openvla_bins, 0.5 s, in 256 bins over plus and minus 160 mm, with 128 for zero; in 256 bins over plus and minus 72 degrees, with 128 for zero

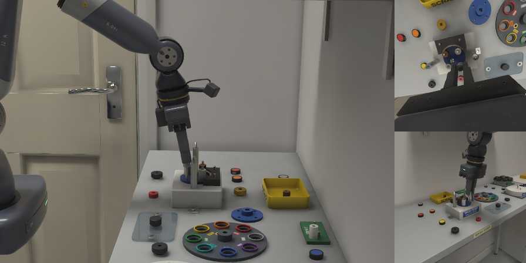R -25 52 1280, 18 95 26, 5 26 -96, 15. Camera 1340, 1 -97 -26

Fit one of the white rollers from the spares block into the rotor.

128 138 131 128 128 128 23
